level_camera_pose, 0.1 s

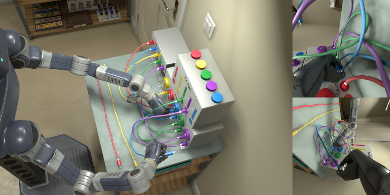R 146 1125 372, 72 67 18, -24 0 97, 0, tips 15 37 125, 16 56 126, 7 44 64, -11 43 57, -22 42 52. L 188 1291 659, 68 70 21, -29 0 96, 0, tips 14 -38 124, 16 -57 126, 6 -44 68, -10 -42 59, -22 -40 54. Base. Camera 2194, 5 87 50, 100 -6 0
R536781343572567518476500597000t500500500i500500500m500500500r500500500l500500500 L547823415568570521471500596000t500500500i500500500m500500500r500500500l500500500 B500500500

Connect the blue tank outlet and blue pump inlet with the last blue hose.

Rt501510497i502491497 L547823414568570521471500596009t502510500i499492499m500501506r500502506l501501504
